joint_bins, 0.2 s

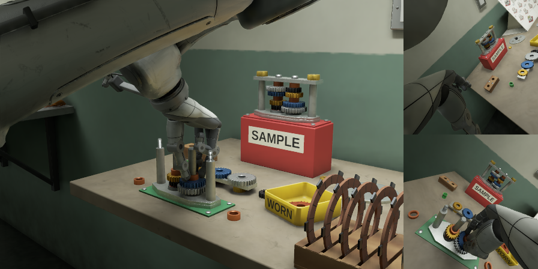R joints 111 27 -86 98 -106 66 -100, 519 154 59, 0 0 -100, 92 39 0, 15, tips 16 35 134, 26 67 135, 6 66 135, -11 46 60. L joints 18 85 20 125 84 -95 37, 500 480 189, 0 0 -100, -100 0 0, 104, tips 9 10 133, 25 -112 135, 6 -113 135, -11 -113 131. Torso joints 507. Camera 236 -559 303, 38 90 -23, 92 -39 -1

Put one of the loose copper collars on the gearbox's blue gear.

128 128 128 128 128 128 128 0 128 126 129 128 129 128 128 128 128 128 128 128 128 128 128 128 128 128 128 255 128 128 128 128 128 128 128 128 128 128 128 128 128
